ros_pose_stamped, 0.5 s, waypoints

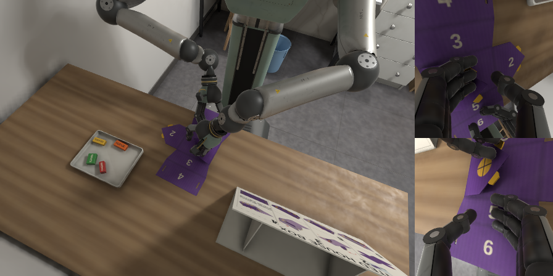R 452 -64 838, 63 27 -73, 4 -95 -31, 20, tips 0 -20 145, 23 18 147, 0 18 147, -23 19 147. L 560 -98 861, -3 -49 -87, -40 -79 46, 21, tips 0 20 145, 23 -18 147, 0 -19 147, -23 -19 147. Camera 942 29 1577, -50 -10 -86, -28 96 5
right_pose: {position: {x: 0.4515, y: -0.0640, z: 0.8377}, orientation: {x: -0.929, y: 0.034, z: -0.334, w: 0.155}}
right_gripper: {position: 0.0203}
right_thumb: {thumb_x: 0.0000, thumb_y: -0.0198, thumb_z: 0.1450}
right_index: {index_x: 0.0230, index_y: 0.0182, index_z: 0.1465}
right_middle: {middle_x: 0.0000, middle_y: 0.0182, middle_z: 0.1465}
right_ring: {ring_x: -0.0230, ring_y: 0.0191, ring_z: 0.1472}
left_pose: {position: {x: 0.5600, y: -0.0983, z: 0.8615}, orientation: {x: 0.946, y: -0.202, z: 0.036, w: 0.249}}
left_gripper: {position: 0.0208}
left_thumb: {thumb_x: 0.0000, thumb_y: 0.0197, thumb_z: 0.1452}
left_index: {index_x: 0.0230, index_y: -0.0183, index_z: 0.1468}
left_middle: {middle_x: 0.0000, middle_y: -0.0188, middle_z: 0.1469}
left_ring: {ring_x: -0.0230, ring_y: -0.0188, ring_z: 0.1466}

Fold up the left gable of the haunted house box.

right_pose: {position: {x: 0.4531, y: -0.0666, z: 0.8321}, orientation: {x: -0.929, y: 0.032, z: -0.336, w: 0.150}}
right_gripper: {position: 0.0206}
right_thumb: {thumb_x: 0.0000, thumb_y: -0.0196, thumb_z: 0.1452}
right_index: {index_x: 0.0230, index_y: 0.0185, index_z: 0.1471}
right_middle: {middle_x: 0.0000, middle_y: 0.0186, middle_z: 0.1471}
right_ring: {ring_x: -0.0230, ring_y: 0.0462, ring_z: 0.1510}
left_pose: {position: {x: 0.5584, y: -0.1077, z: 0.8401}, orientation: {x: 0.946, y: -0.201, z: 0.038, w: 0.250}}
left_gripper: {position: 0.0209}
left_thumb: {thumb_x: 0.0000, thumb_y: 0.0198, thumb_z: 0.1455}
left_index: {index_x: 0.0230, index_y: -0.0186, index_z: 0.1469}
left_middle: {middle_x: 0.0000, middle_y: -0.0186, middle_z: 0.1469}
left_ring: {ring_x: -0.0230, ring_y: -0.0179, ring_z: 0.1468}
